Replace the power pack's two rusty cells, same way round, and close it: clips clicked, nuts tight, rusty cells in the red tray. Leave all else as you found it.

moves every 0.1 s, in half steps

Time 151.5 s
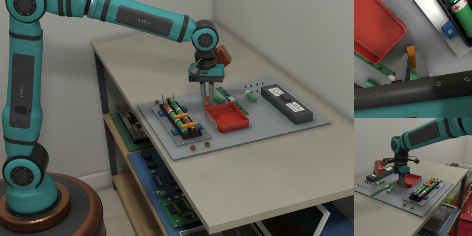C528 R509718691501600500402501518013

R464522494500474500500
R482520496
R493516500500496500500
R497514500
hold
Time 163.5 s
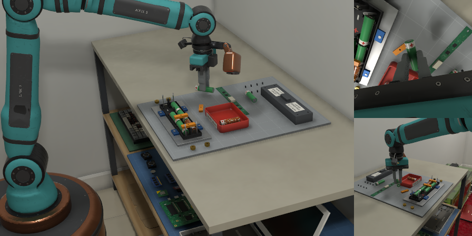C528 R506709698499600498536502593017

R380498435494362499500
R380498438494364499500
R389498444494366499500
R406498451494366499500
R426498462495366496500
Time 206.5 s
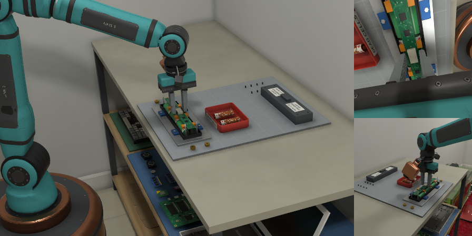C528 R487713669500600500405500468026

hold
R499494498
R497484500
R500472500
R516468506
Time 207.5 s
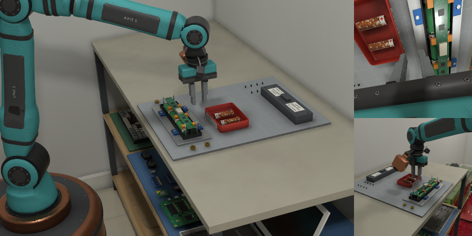C528 R506708673499600500405499468026

R654498533
R655498535
R656498534
R656498534
R656498534
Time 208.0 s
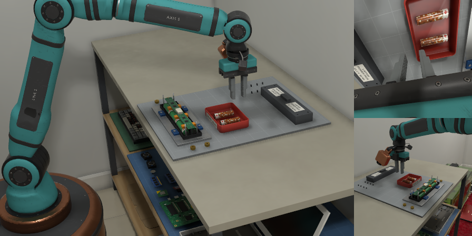C528 R538708679499600500405499468026

R655498532
R655500532
R650500531
R628504529
R601510524
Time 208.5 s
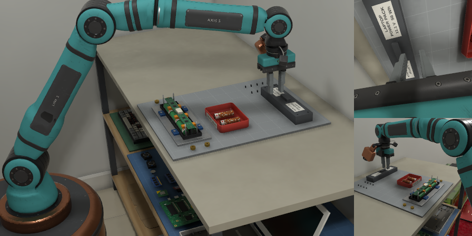C528 R568708684499600500405499468026

R562520515
R532528507
R511532502
R503530500
hold
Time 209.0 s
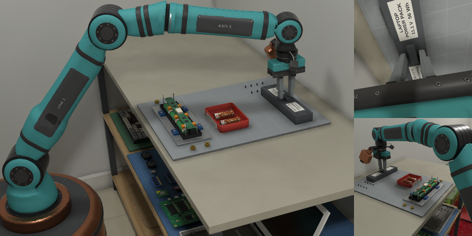C528 R574714686500600500405500468026

R498510501
hold
R497498500
hold
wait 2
R498498501500500500493
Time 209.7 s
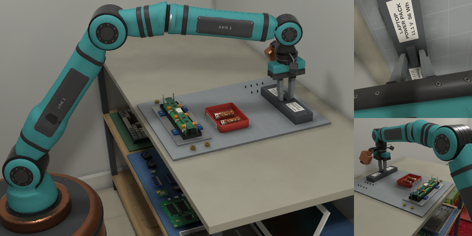C528 R574715686500600500405500468026

hold
R498498501500500500493
hold
R497496500500500500494
hold
R497494500
R496482501
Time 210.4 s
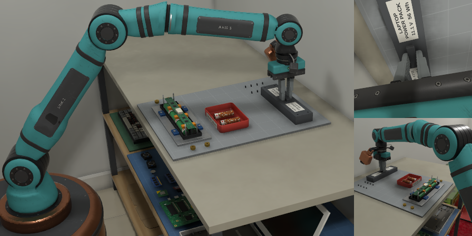C528 R574715686499600500405500468015

R492464499
R472432495
R446410489
R407406483
R377422475
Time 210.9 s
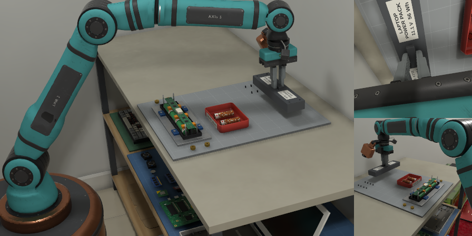C528 R565702684500600500405500468015

R356450470
R348474468
R343490469
R343496469
R342496467
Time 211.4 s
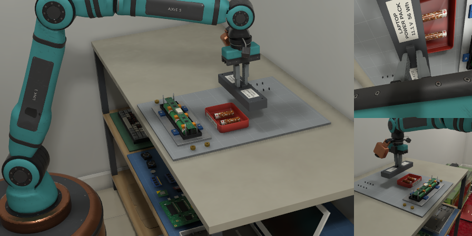C528 R534698678500600500405500468015

R342496467500502500500
R343496469
R343498469
R346498470
R352498471
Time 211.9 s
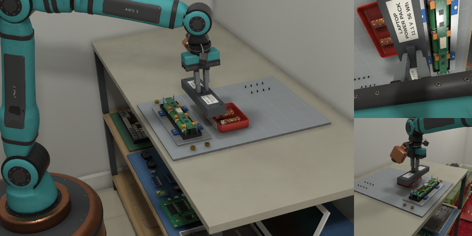C528 R503698672500600500405500468015

R372496475
R400500480
R437514488
R467532494
R486544498
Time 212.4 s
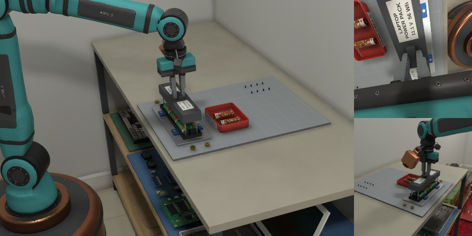C528 R487701669500600500405500468015

R494546499
R497532500
hold
R498504501
hold
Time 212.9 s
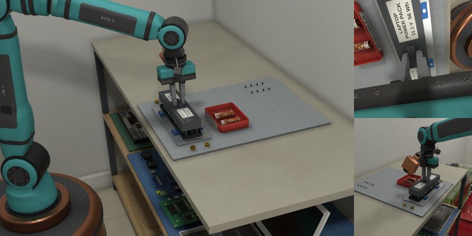C528 R487706669500600500405500468015

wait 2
R497502500
R497506500
R497512500
R498516501
R498516501
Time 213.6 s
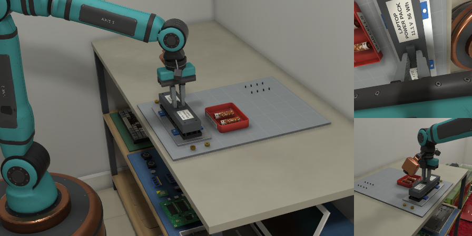C528 R487708669500600500405500468015

R500514500
R499508498
hold
R497500500
hold
R498498501
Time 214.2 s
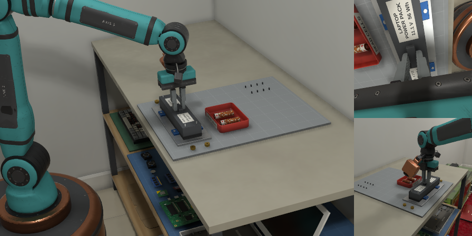C528 R487710669500600500405500468015

hold
R498498501500500500511
hold
R498496501
hold
R498490501
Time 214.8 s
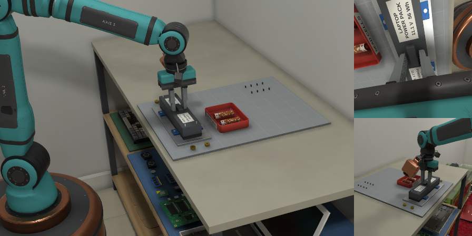C528 R487710669500600500405500468026

R498476501
R499468498
R500464497
R507472483500496500497
R520484459500490500500
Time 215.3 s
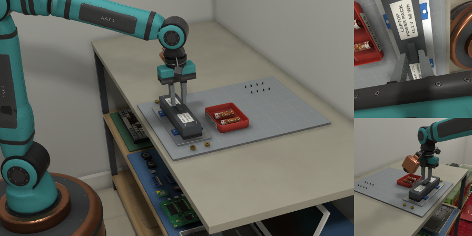C528 R487705668500600500405500468023

R537492427500480500500
R553496399500470500500
R565500378500464500500
R572504366499458498500
R568522368499460498500
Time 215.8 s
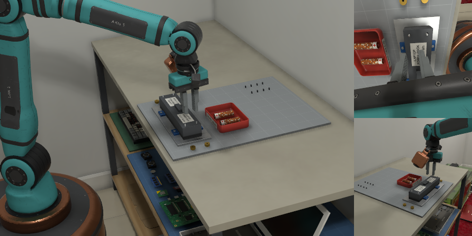C528 R496705652500600501412500453023

R562546380499464498500
R548568405497474500500
R532582435497484500500
R517578466497492500500
R506562488
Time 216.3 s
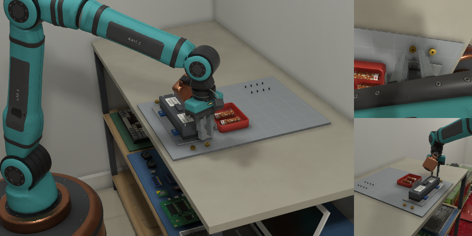C528 R507716631500600500423500436023

R500538497
hold
R498506501500500500500
hold
hold
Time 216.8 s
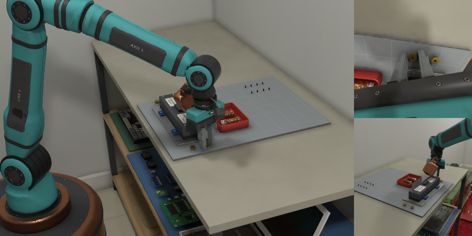C528 R507723630500600500424500435023

hold
R498496501500500500477
hold
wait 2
R497496502
R497486502
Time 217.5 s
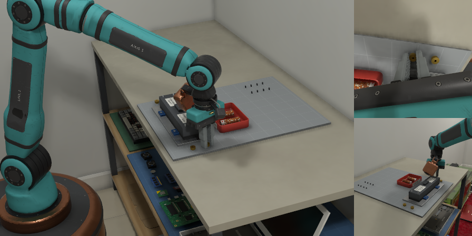C528 R507723630500600500424500435014

R496472505500498500500
R493446515500490500500
R484424529500478500500
R473414551500462500500
R463420568500448500500
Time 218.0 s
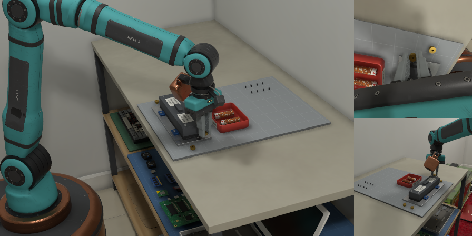C528 R505713633500600500431500428014

R464450570500450500500
R469478556500458500500
R481496536500474500500
hold
hold
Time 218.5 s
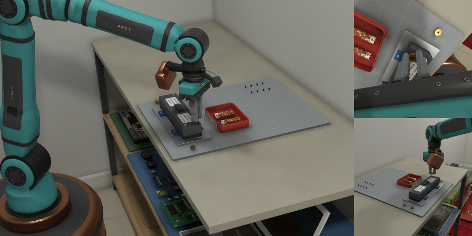C528 R500707643500600500451500413014

hold
hold
R498502501
R497506502
R497510502
R497514502500508500500
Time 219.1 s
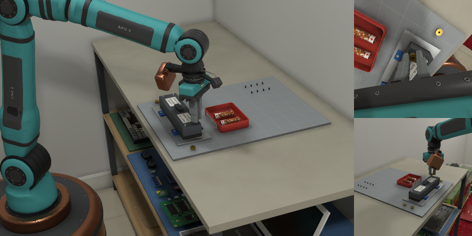C528 R500708643500600500452500412014

R498510501500546500500
R498506501500588500500
R498500501500624500500
R498500501500638500500
R498500501500644500500
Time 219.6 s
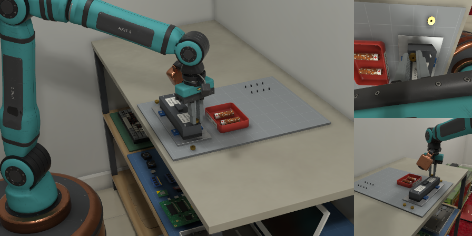C528 R500710644500600500412500452014

R498500501500646500500
R498500501499646498500
R498500501499646498500
R498500501499646498500
R498500501499646498500
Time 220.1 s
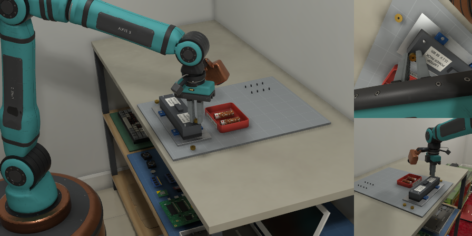C528 R500710644500600500413500548014

R498500501500646500500
R498500501500646500500
R498500501500648500500
R498500501498648501500
R498500501498646501500
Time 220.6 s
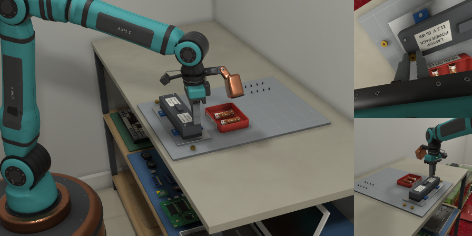C528 R500710644500600501485499599014

R498500501498646501500
R498500501498646501500
R498500501498646501500
R498500501498646501500
R498500501498646501500
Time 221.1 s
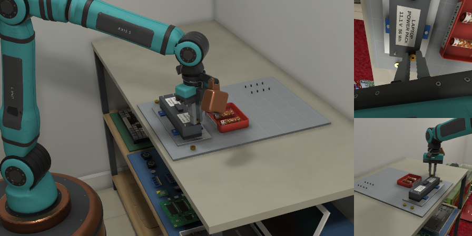C528 R500710644500600501582500557014

R498500501498646501500
R498500501498646501500
R498500501498646501500
R498500501500646500500
R498500501500646500500
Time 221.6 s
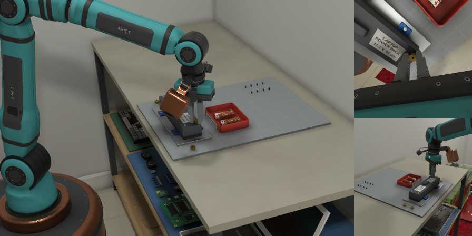C528 R500710644500600500595500470014

R498500501500646500500
R498500501501648502500
R498500501501648502500
R498500501501626502500
R498500501500584500500
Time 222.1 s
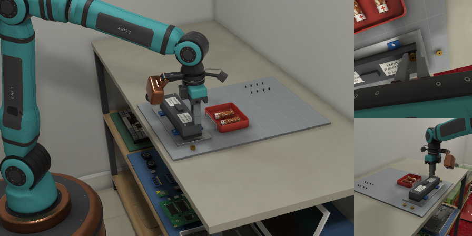C528 R500710644500600500516500401014

hold
hold
hold
hold
R498498501500456500510
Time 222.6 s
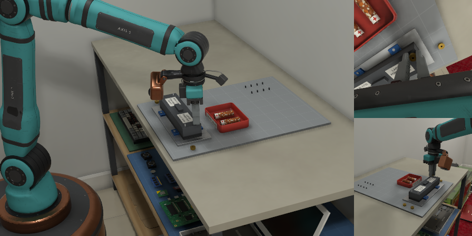C528 R500710644500600500498500400014

R498496501500410500508
R498496501500372500500
R497494502500358500500
R497496502500356500500
R498496501500354500500
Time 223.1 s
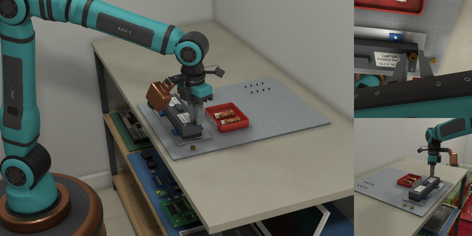C528 R500710644500600500569500427022

R498498501500354500500
R498498501500354500500
R498498501499354498500
R498496501500356497500
R498496501500356497500
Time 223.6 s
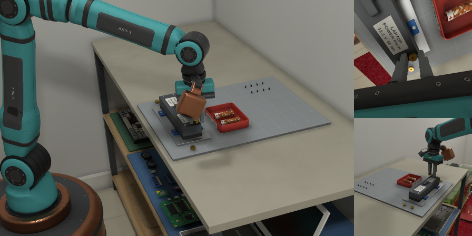C528 R500710644500600500599500510022

R497496502500356500500
R497498502500354500500
R498498501500354500500
R497498500502354499500
R497498500502354499500
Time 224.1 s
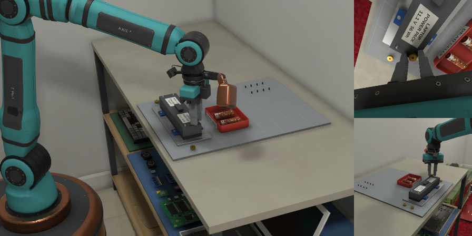C528 R500710644499600500535500594022

R498498501502356499500
R498496501502356499500
R498496501500356500500
R498496501500354500500
R498498501500354500500
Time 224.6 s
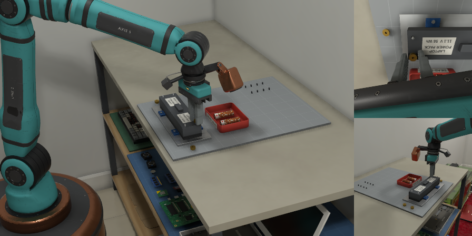C528 R500710644500600500448500585022

R498498501502354499500
R498498501502354499500
R498498501502354499500
R498498501500354500500
R498498501500356500500
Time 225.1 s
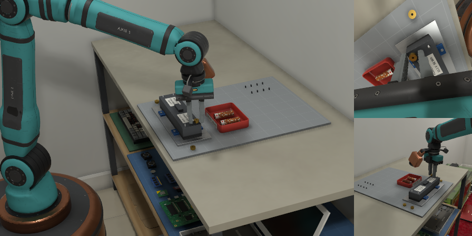C528 R500710644500600500401500490022

R498498501500356500500
R498496501500356500500
R498496501500396500478
R498496501500482500500
R498498501498566501500
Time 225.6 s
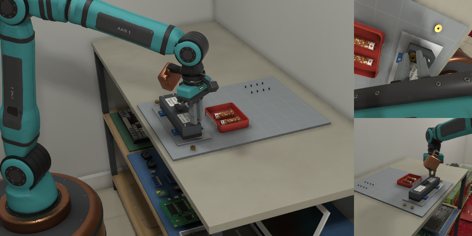C528 R500710644500600500439501421014

R498498501498622501500
R498498501500644500500
R498498501500648500500
R498498501500650500500
R498498501500648500500
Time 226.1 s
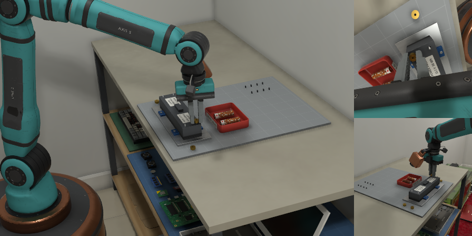C528 R500710644499600500400499501014

R498498501499650498500
R498498501499650498500
R498498501499650498500
R498498501499650498500
R498498501499648498500
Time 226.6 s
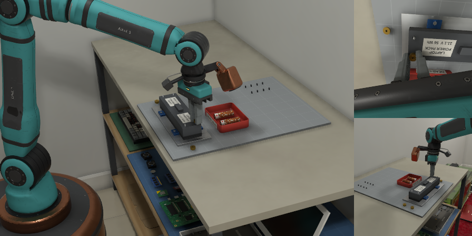C528 R500710644500600501451499587014

R498498501498648501500
R498498501498650501500
R498498501498650501500
R498498501498650501500
R498498501498650501500
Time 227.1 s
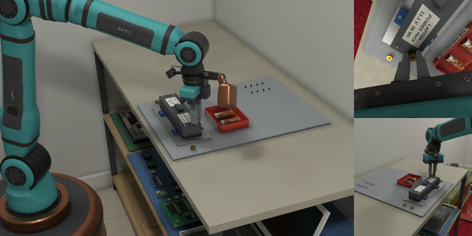C528 R500710644500600501551499586014

R498498501498650501500
R498498501498648501500
R498498501498648501500
R498498501498648501500
R498498501498650501500
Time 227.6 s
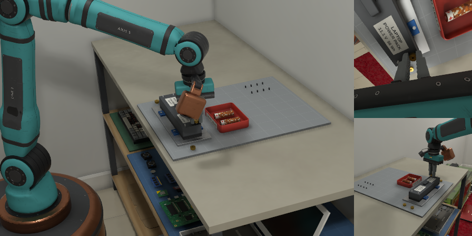C528 R500710644500600500600500500014

R498498501498650501500
R498498501500650500500
R498498501500650500500
R498498501500650500500
R498498501500650500500
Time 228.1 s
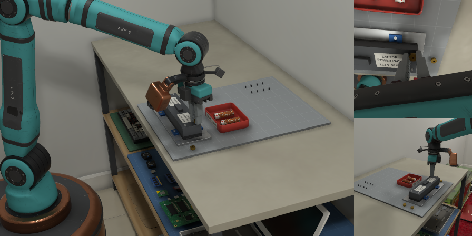C528 R500710644500600500550500414014

R498498501500628500500
R498498501500584500500
hold
hold
hold
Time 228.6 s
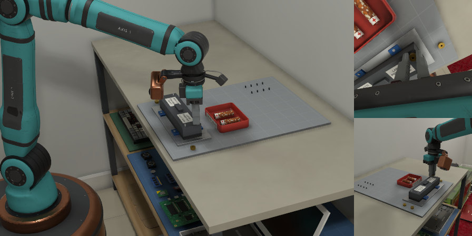C528 R500710644500600500495500400014

hold
R497498502502456499510
R497498502503410500508
R497498502501372502500
R498496501500360500500
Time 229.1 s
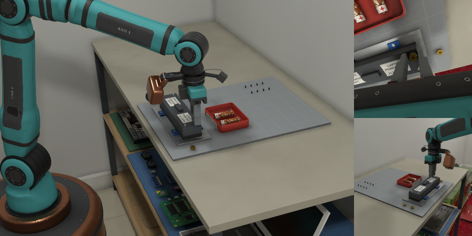C528 R500710644500600500531500405022

R498496501500356500500
R498496501499356498500
R498498501499354498500
R498498501499354498500
R498498501500354500500
